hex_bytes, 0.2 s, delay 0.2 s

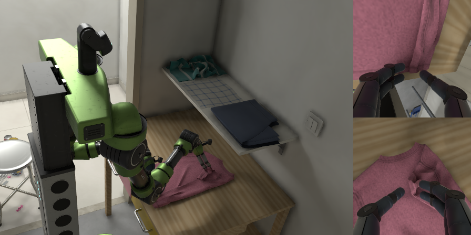R 286 1295 1442, 54 84 -6, 9 -12 -99, 27, tips 0 -23 145, 12 21 147, -12 21 147. L 14 1302 1252, 23 87 -44, 49 -49 -72, 27, tips 0 23 145, 12 -21 147, -12 -21 146. Base. Camera 2104, 6 58 81, 99 -10 0

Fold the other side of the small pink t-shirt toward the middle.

8018047F180D809808C818008008008008008008008008008008007F480F804801C82800800800800800800800800800800800800
